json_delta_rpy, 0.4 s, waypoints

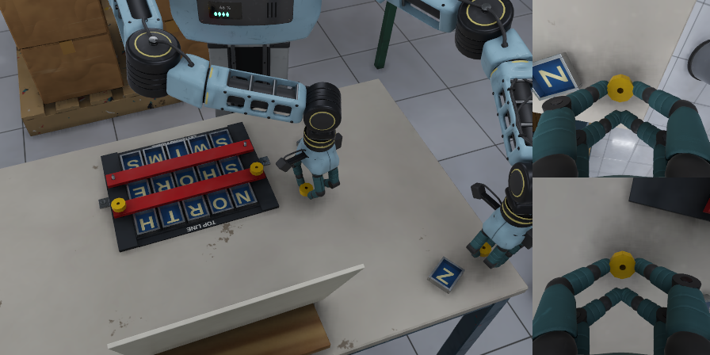R 391 141 34, 0 0 -100, -86 -51 0, 20, tips 19 -16 130, 19 19 130, -19 5 126, -19 -5 126. L 563 463 33, 0 0 -100, -53 85 0, 20, tips 18 17 130, 19 -19 131, -19 -5 126, -19 5 126. Base. Camera 1066 32 900, -63 1 -78, 1 100 0

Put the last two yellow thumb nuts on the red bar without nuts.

{"right": {"position": {"x": -3.9, "y": -82.5, "z": 41.5}, "rotation": {"roll": -0.4, "pitch": 0.1, "yaw": 33.6}, "grip": 0.04, "thumb": {"thumb_x": 0.0, "thumb_y": 29.2, "thumb_z": -15.5}, "index": {"index_x": 0.0, "index_y": -43.5, "index_z": -29.5}, "middle": {"middle_x": 0.0, "middle_y": -28.2, "middle_z": -21.2}, "ring": {"ring_x": 0.0, "ring_y": 27.4, "ring_z": -21.3}}, "left": {"position": {"x": -45.8, "y": -67.5, "z": 41.5}, "rotation": {"roll": 0.0, "pitch": -0.2, "yaw": 15.9}, "grip": 0.04, "thumb": {"thumb_x": 0.0, "thumb_y": -29.7, "thumb_z": -16.3}, "index": {"index_x": 0.0, "index_y": 44.5, "index_z": -31.0}, "middle": {"middle_x": 0.0, "middle_y": 27.8, "middle_z": -21.8}, "ring": {"ring_x": 0.0, "ring_y": -27.7, "ring_z": -21.6}}, "base": {"forward": 0.1, "left": 0.1, "turn_left": 0.0}}
